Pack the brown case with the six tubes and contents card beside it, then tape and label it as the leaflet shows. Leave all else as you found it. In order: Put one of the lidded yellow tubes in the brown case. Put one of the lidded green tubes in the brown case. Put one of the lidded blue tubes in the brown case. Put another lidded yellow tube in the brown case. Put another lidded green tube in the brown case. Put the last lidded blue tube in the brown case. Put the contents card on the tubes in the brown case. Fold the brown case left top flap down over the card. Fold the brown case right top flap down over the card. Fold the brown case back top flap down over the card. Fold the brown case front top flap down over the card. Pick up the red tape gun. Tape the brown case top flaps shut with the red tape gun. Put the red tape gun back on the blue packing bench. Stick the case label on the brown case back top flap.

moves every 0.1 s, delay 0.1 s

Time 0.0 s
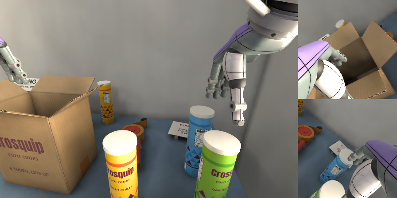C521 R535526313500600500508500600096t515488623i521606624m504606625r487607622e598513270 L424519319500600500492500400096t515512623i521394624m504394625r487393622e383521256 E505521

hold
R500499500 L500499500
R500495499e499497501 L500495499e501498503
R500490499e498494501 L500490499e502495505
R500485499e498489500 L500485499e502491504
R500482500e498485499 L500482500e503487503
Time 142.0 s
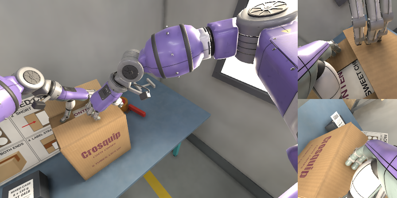C542 R463596341489590542414513450074t515502624i522591625m504592625r487593621e556523325 L436607349502600502422502437096t515536606i521370607m504370608r488369605e404546264 E475542

Lm501507504
Ri498501500 L498505499t500496504i500503503r500503503
R499506504 L496495497t500491508i500509508m500509508r500509507
R498508505 L494482496t500488510i500513510m500512510r500513510e493485495
L491464494t501489509i500514510m500512510r500513509
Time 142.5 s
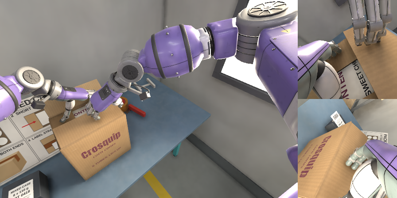C542 R463596341489590542414513450075t515502624i521592625m504592625r487593621e556524325 L435605348501600501422502437096t514533610i521376612m504374612r488375609e403544263 E475542

L490452494t501492506i500514509m500513509r500512508
L488451496t500495503i500513507m500512507r500512507
R501505501 L487458498499499500500t500496502i500514505m500513505r500511505
Ri501500500 L487473502498493500500t500496502i500513503m500513503r500511503e497483497
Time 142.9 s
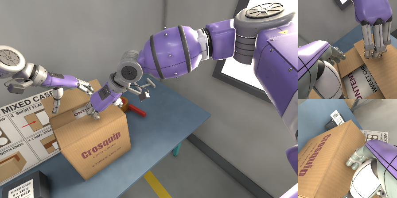C542 R463597341489590543414513450075t515502624i520592625m504592625r487593621e556524325 L431587346501600501422501437096t515522618i521393623m504390624r488391620e399535260 E475542

L487484505497487499500t500494503m500511501r500510501e498485497
L487493506496483499500t500492504i500506500m500511500r500512500
Ri501500501 L486494507497481499500t500490504i500505500m500505500r500505500
L485497508496480500500t500489503i500504500m500505500r500505500
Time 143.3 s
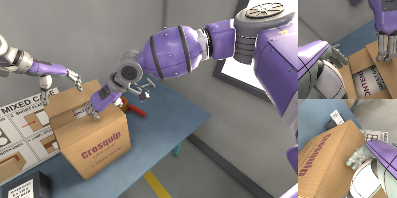C542 R463597341489590543414513450075t515502624i521592625m504592625r487593621e556524325 L426580347502600497436499424094t515514622i521405625m504405625r488405622e399530259 E475542

L484498510496480500500t500490502
Ri501500500 L484500510496481499500t500492501
L484499510497481499500t500494500i500501500
L483499510496480500500t500495500
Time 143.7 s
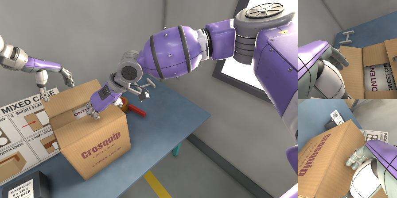C542 R463597341489590543414513450075t515502624i521592626m504592625r487593621e556524325 L418579351505600492463494407078t515501625i521408625m504408625r488407622e400527260 E475542

L483499510496480500500t500494501i500504500m500502500e507491506
Ri501500500 L483500510496481500500t501479500i500513500m500507499e508492507
L484500510497481500500t500499500i500499500m500499500e508494507
L485504508496480500500m500498500e508497508
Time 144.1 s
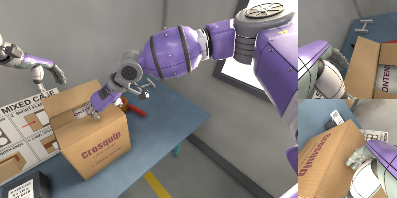C542 R463597342489590543414513450075t515502624i521592626m504592625r487593621e556524325 L412578354508599488491489401058t516487625i521416626m504412625r488408622e403524263 E475542

L488506507497482500500t499511499e508498507
L490516506498489500500e506506507
L493524505e504512505
L497534501499499500500
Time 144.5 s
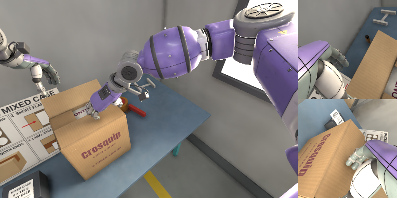C542 R462597342489590543414513451075t515502624i521592625m504592625r487593621e556524325 L408582357511598487508486401074t515498624i521408625m504409625r488408622e406526266 E475542

L501531498
L510519489
L516503480
L519489476
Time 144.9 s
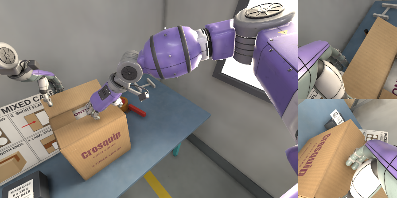C542 R463597341489590543414513450075t515502624i521592625m504592625r487593621e556524325 L410592354511598486508485401075t515498624i521408625m504409625r488408622e402528262 E475542

Ri500499500 L519483476e486476480
L520484475i501504500
L521489474500501500500i501505501
L522496473502501502500i501505501
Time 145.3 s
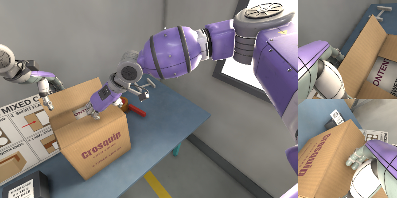C542 R462597342489590543414513450075t515502624i521592625m504592625r487593621e556524325 L419586342510599487508486401076t515498624i521406625m504409625r488408622e396519254 E475542

L522502473505500505500i501505501
L522510473507500506500i501506501
L522517474507501505500i501507501
L520523477505501504500
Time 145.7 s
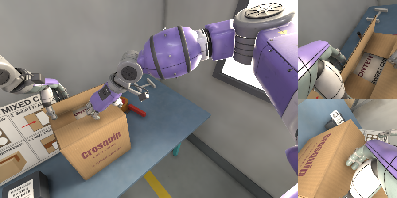C542 R463597342489590543414513450075t515502624i521592625m504592625r487593621e556524325 L427589332503600497509497400076t515498624i521405625m504409625r488408622e393516247 E475542

L516527482503501503500i501508501e497510499
L512528487i501509501e499512503
L508526491i501510500e499513503
Ri501499500 L504518495i501509500e499509502
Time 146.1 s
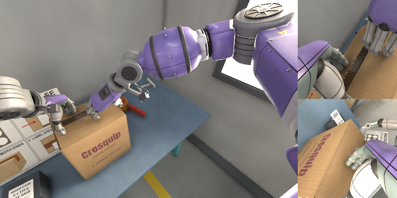C542 R462597342489590543414513450075t515502624i521592625m504592625r487593621e556524325 L432598327500600501509501400075t515498624i521409625m504408625r488408622e391520247 E475542

L501508499499500500500
hold
Li500501500
R502502500 L499502500i500500501
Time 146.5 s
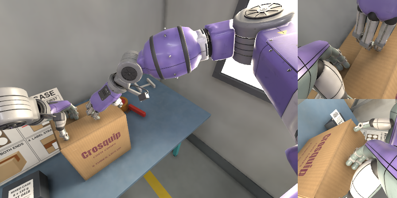C542 R462597342489590543414513451075t515502624i521592625m504592625r487593621e556524325 L432600326500600501509501400073t514498624i522413625m504408625r488408622e392521247 E475542

R503493502 L497493498m500501501
R506482504 L495482497i500499501
R509468506i500498501 L492467495i500499500
R510458507i500498501e513482495 L491458493i499500500e497475481
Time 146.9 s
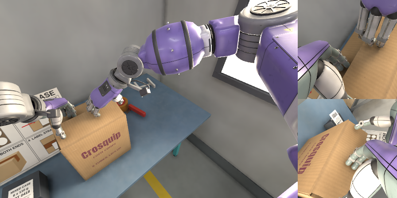C542 R465590343489590543414514451074t515502624i522591625m504592625r487593621e559522324 L431592325500600500509500400074t515498624i522410626m504409626r488408622e390517243 E475542

R510454507i499500500e512480494 L490454493i499500499m500500499e497474479
R509457506e510483494 L491457493i499499499e498479481
R507465506 L493464495e499483485
R505475504i500501500 L495475496i500498500
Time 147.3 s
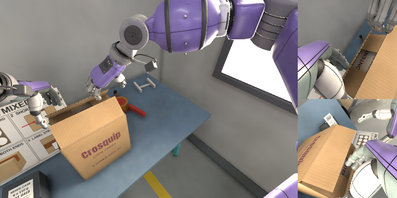C542 R468572346489590543414514451074t515502624i521591625m504592625r487593621e563515322 L427575322500600500509500400074t515498624i521410625m504409625r488408622e390508235 E475542

R503489502 L497489498
L499495500
hold
hold
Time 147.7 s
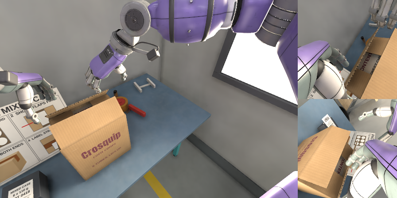C542 R469569346490590543414514451075t515502624i521592626m504592625r487593621e564514322 L426571321500600500509500400075t515498624i521408625m504409625r488408622e389507234 E475542

hold
hold
hold
R500501499
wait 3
E507502
E529505
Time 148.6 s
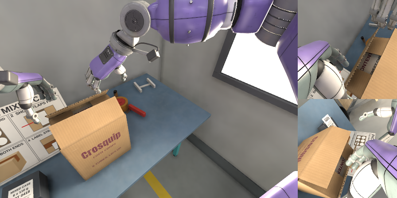C542 R470569346490590543414514452075t515502624i521592626m504592625r487593621e565514321 L428571322500600500508500400075t515498624i521408625m504409625r488408622e390507235 E476542

E562509
E597514
E624518
E639520
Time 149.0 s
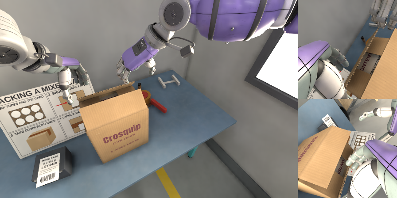C545 R508568350504590544403514481075t515502624i521592626m504592625r487593621e590513297 L460571341500600500476500403075t515498624i521408625m504409625r488408622e397506270 E494545

E638520
E622518
E593514
E557508
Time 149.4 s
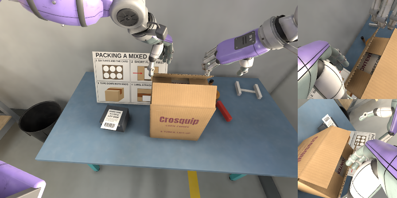C549 R571567328527590535408514537075t515502624i521592626m504592625r487593621e611511239 L526569346500600500427500431075t515498624i521408625m504409625r488408622e434504321 E527550

hold
hold
hold
hold
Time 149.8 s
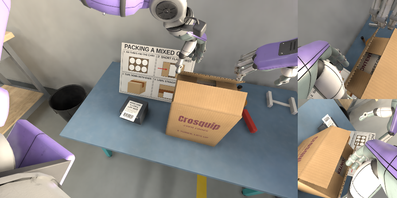C550 R577567324529590533410514542075t515502624i521592626m504592625r487593621e612511232 L532569345500600500423500436075t515498624i521408625m504409625r488408622e440504325 E530550

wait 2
B501500499
B505500492
B512500481
B521500467
B529499453
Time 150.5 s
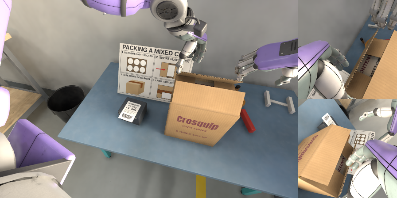C550 R577566324530590533410514542075t515502624i521592626m504592625r487593621e613511232 L533569345500600500423500436075t515498624i521408625m504409625r488408622e442504328 E530550

B536498441
B541498434
B546498427
B548498423
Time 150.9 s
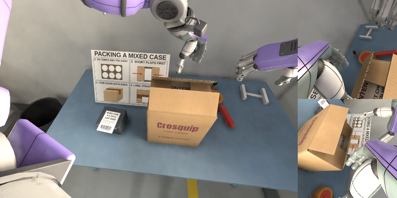C550 R577566324529590533410514542075t515502624i521592626m504592625r487593621e612511232 L533569345500600500423500436075t515498624i521408625m504409625r488408622e440504325 E530550

B549497421
B549497421
B545497426
B542498431
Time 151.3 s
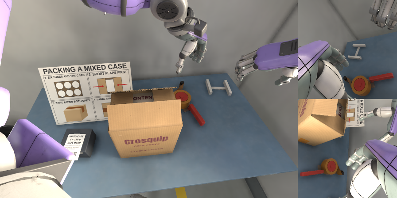C550 R577567324529590533410514542075t515502624i521592626m504592625r487593621e613511231 L532569344499600500423499436075t515498624i521408625m504409625r488408622e444504328 E530550

B537498439
B530499451
B523499463
B515500475
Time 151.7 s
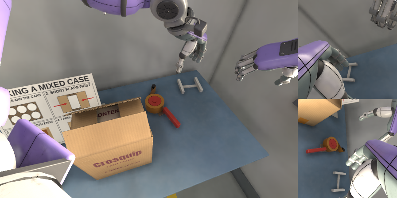C550 R577567324529590533410514542075t515502624i521592626m504592625r487593621e612511231 L532569345499600500423499436075t515498624i521408625m504409625r488408622e441504326 E530550

B506500489
hold
hold
hold
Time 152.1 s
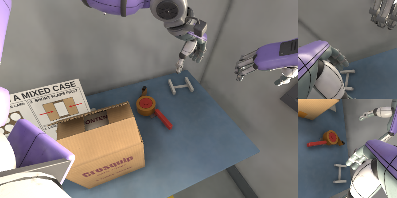C550 R577566324529590533410514542075t515502624i521592626m504592625r487593621e612511232 L532569345500600500423500436075t515498624i521408625m504409625r488408622e440504325 E530550

hold
hold
hold
hold
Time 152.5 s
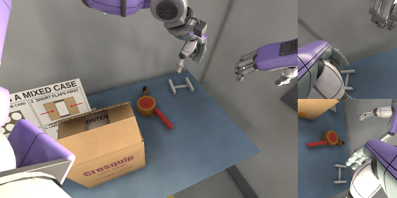C550 R577567324529590533410514542075t515502624i521592626m504592625r487593621e611511232 L532569345500600500423500436075t515498624i521408625m504409625r488408622e440504325 E530550

L495508504499502500500t500504500i500496500m500495500r500496500
L489518509497504501500t500510500i500490500m500489500r500490500
L481528514495506502500t501514499i500490500m500485500r500485499
L477534517494507502500t501516495i500484495m500483497r500483496
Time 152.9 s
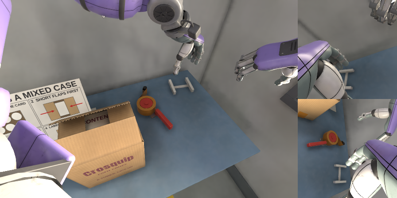C550 R577567324529590533410514542075t515502624i521592626m504592625r487593621e611511232 L529574347499600497421497439090t514505624i521401625m504401625r488401622e437508326 E530550

L474539519494508502500t500515493i500483492m500483493r500487495
L474541520494508502500t500516491i500484490m500484490r500488493e490522502
L474540520495508501500t499512493i500485491m500489492r500491494e491521501
L474541520496508501500i500489491r500491494e492523501
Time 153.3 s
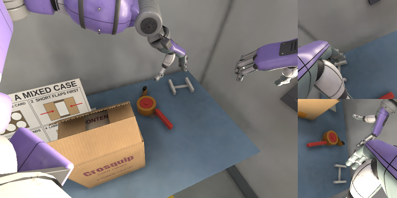C550 R577566324529590533410514542075t515502624i521592626m504592625r487593621e612511232 L519590354495599489415490449096t515525616i521383618m504380617r488383615e432518326 E530550

L474542519498508500500i500496496e493525501
L475542518499507499500e495526501
L476542518501507499500t501500499
L477541518504506498500
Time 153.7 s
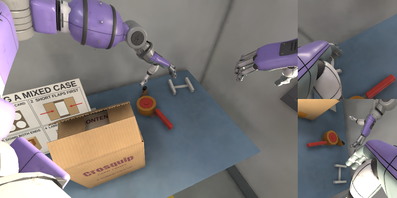C550 R577566324529590533410514542075t515502624i521592626m504592625r487593621e611511232 L508607362494599486410488459096t514530613i521377613m504377614r488376611e429529326 E530550

L478542516507506496500
L481539515509505495500
L484531512509503496500
L489521508507502497500
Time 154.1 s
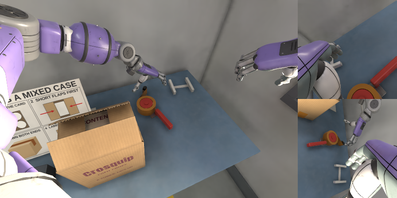C550 R577566324529590533410514542075t515502624i521592626m504592625r487593621e612511232 L500624369498600495406497465096t516530613i521377613m504377614r488376611e426539325 E530550

L495511504
hold
hold
hold
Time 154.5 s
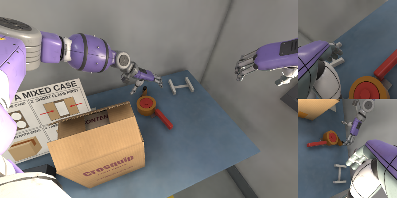C550 R577566324529590533410514542075t515502624i521592626m504592625r487593621e611511232 L498628371500600500406500466096t516530613i521377613m504377614r488376611e426542324 E530550

L500510500
L500523500
L500537499e512520501
L500543499
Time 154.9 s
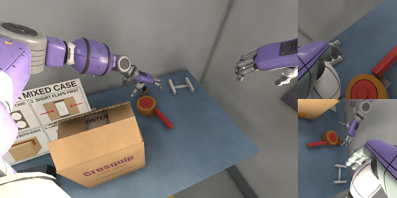C550 R577566324529590533410514542075t515502624i521592626m504592625r487593621e611511232 L498638370500600499406500467096t516530613i521377613m504377614r488376611e428547324 E530550

L499541499
L499536499
L500529500
L500525500
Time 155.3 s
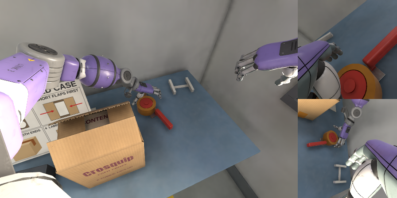C550 R577566324529590533410514542075t515502624i521592626m504592625r487593621e612511232 L498652370500600499406500467096t516530613i521377613m504377614r488376611e433558323 E530550

L500522500
L499518500
L500512500
hold
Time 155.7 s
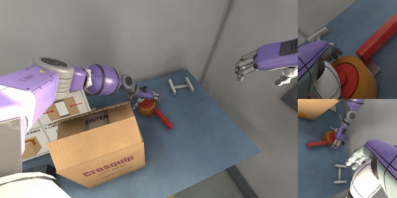C550 R577566324529590533410514542075t515502624i521592626m504592625r487593621e611511232 L498659370500600500406500466096t516530613i521377613m504377614r488376611e436565321 E530550

hold
hold
Lt500496502i500506504m500505503r500506504
Lm500505503
Li500505504m500504504r500506504
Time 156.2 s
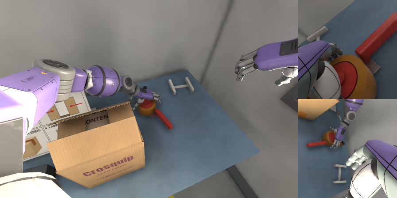C550 R577566324529590533410514542075t515502624i521592626m504592625r487593621e612511232 L498659370500600500406500466096t516527614i521381616m504380616r488380614e437565321 E530550

Lt499504498i500504503m500504503r500505503
Li500505503m500504503r500505503
Li500506504m500505504r500504503
Lt500502499i500505503m500505503r500504503
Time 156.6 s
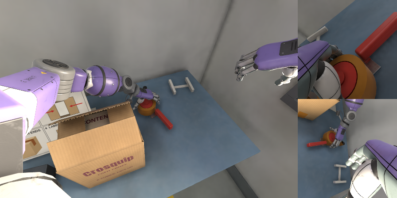C550 R577566324529590533410514542075t515502624i521592626m504592625r487593621e611511232 L498659370500600500406500466096t515531612i521386620m504385620r488386617e436565321 E530550

Li500505503m500505503r500504503
Li500506503m500506503r500505503
Li500501501m500505503r500506502
Li501500500m500505502r499506501
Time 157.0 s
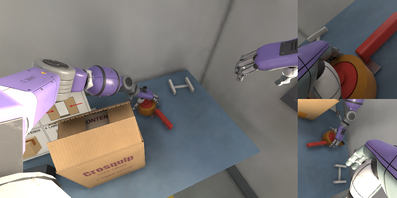C550 R577566324529590533410514542075t515502624i521592626m504592625r487593621e611511232 L498659370500600500406500466096t515531612i521390622m504391624r488391621e437565321 E530550

Lm500505501r499505501
Lm500505500r500506500
Lm500505500r500506500
Lt500492504i499507502m500503500r500501500
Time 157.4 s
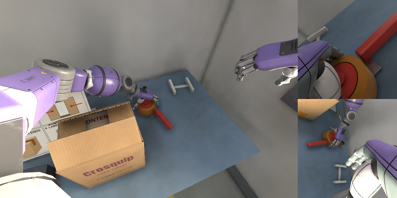C550 R577566324529590533410514542075t515502624i521592626m504592625r487593621e611511232 L498659370500600500406500466096t515532612i521390622m504396625r487399622e437565321 E530550

Lt501479510i499516504m500506501
Lt502466513i499524505m500512501
Lt502464511i499523504m500515501
L500496499t501468507i499531502m500526498r500502500
